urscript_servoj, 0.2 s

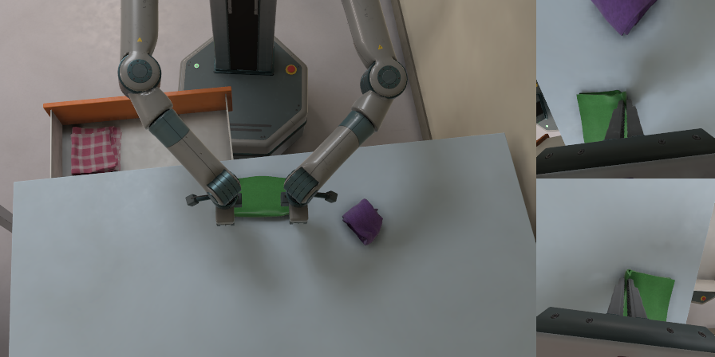R joints 79 2 -101 48 -90 75 -47, 732 -13 819, -3 0 -100, -100 -7 3, 7. L joints 73 24 -86 66 78 -82 -44, 720 180 820, -3 0 -100, 100 6 -3, 6. Torso joints 746. Base. Camera 1205 67 2430, -34 2 -94, -3 100 3
servoj([1.3768, 0.0433, -1.7606, 0.8396, -1.5664, 1.3170, -0.8246]) # right
rq_move(241) # right
servoj([1.2683, 0.4115, -1.5010, 1.1449, 1.3584, -1.4268, -0.7690]) # left
rq_move(242) # left
set_torso([0.746])
set_base([0.000, 0.000, 0.0000])

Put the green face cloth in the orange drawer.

servoj([1.4316, 0.1114, -1.7571, 1.0223, -1.5637, 1.3495, -0.7149]) # right
rq_move(240) # right
servoj([1.2995, 0.4617, -1.4887, 1.2779, 1.3701, -1.4835, -0.6942]) # left
